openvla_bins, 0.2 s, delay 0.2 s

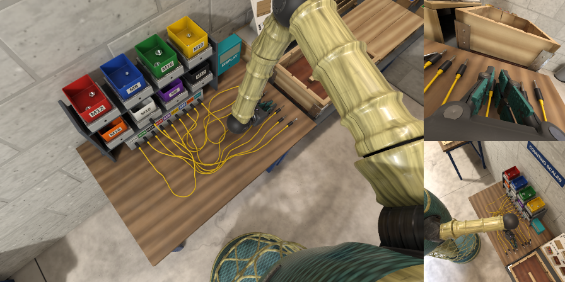R 260 -152 1104, 69 -36 63, 65 69 -32, 12. Camera 984, -2 -40 -92

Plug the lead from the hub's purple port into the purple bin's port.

128 123 117 128 128 128 0
